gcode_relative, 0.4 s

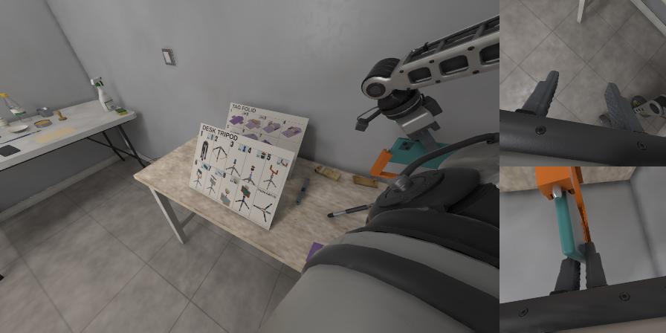R 87 -607 1122, -65 -42 -64, 55 -84 0, 9. L 433 305 1011, 40 -32 -86, -62 -78 0, 60. Base. Head -40 40. Camera 105 -55 1341, 59 -49 -64, -64 -77 0

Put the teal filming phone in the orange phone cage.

T1 G91 G1 X-0.2 Y0.2 Z-33.9 A0.0 B0.0 C0.0 S5.7
